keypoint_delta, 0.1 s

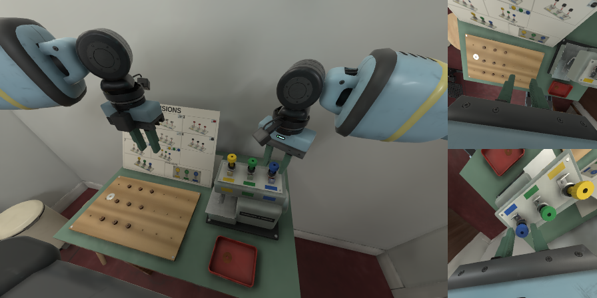R 135 296 272, 0 100 0, -78 0 63, 33. L -198 256 299, 0 100 0, 97 0 -23, 31. Base. Head 13 41. Camera 506, 0 66 75, 100 0 0

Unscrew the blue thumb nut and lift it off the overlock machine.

R500500500489500509511500491 L500500500 B500500500 E499500
